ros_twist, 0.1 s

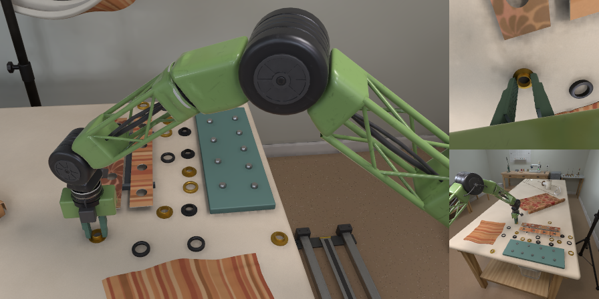R 1012 127 5, 0 0 -100, -88 -47 0, 25. Base. Camera 539 633 784, 25 -74 -62, -94 -34 4

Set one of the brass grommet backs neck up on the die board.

twist: {linear: {x: 0.000, y: 0.000, z: 0.026}, angular: {x: 0.00, y: 0.00, z: 0.00}}
gripper: {position: 0.018}
cmd_vel: {linear: {x: 0.000, y: 0.000}, angular: {z: 0.00}}
